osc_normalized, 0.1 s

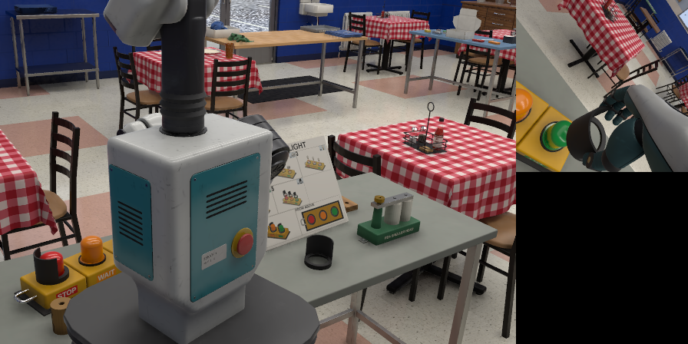R 587 -339 226, 3 -10 -99, 100 6 3, 64, tips 15 5 125, 21 89 125, 4 79 125, -12 77 122, -28 79 109. Base. Camera -606 530 854, 60 -71 -37, -75 -66 4

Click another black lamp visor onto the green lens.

[0.011, 0.027, -0.067, 0.041, 0.011, -0.039, -0.01, 0.000, 0.000, 0.000, 0.000, 0.000, 0.000, 0.000, 0.000, 0.000, 0.000, 0.000, 0.000, 0.000, 0.000, 0.000, 0.000, 0.000, 0.000]
